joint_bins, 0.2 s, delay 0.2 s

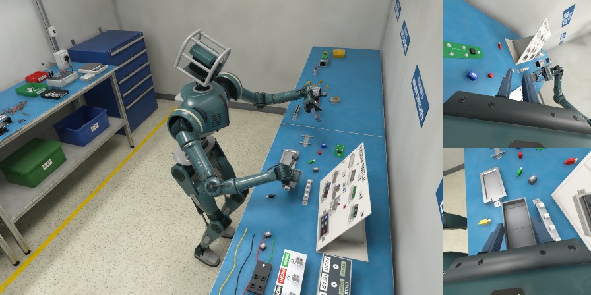R joints 48 27 -35 79 -94 84 -58, 537 -92 82, 1 73 -69, 100 -1 0, 57. L joints 24 48 0 87 -73 70 -12, 545 322 173, 53 -79 -31, -46 -58 68, 21. Torso joints 395. Base. Camera 822 -1228 1101, -41 70 -59, 89 46 -6

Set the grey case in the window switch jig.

128 120 120 135 122 124 137 107 140 129 106 133 91 116 155 49 128 128 128 128
